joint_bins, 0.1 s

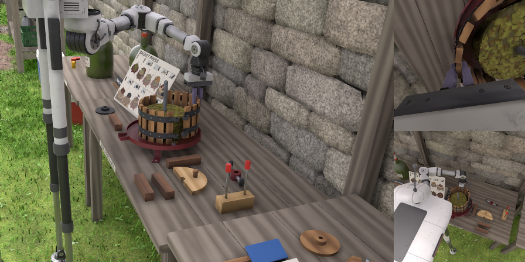R joints -41 99 99 113 85 78 20, 681 -114 185, 0 -1 -100, -100 0 0, 13. Torso joints 670. Base. Camera -80 -1668 794, 41 82 -40, 91 -42 7

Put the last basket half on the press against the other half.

127 127 129 130 130 126 126 0 128 128 128 128
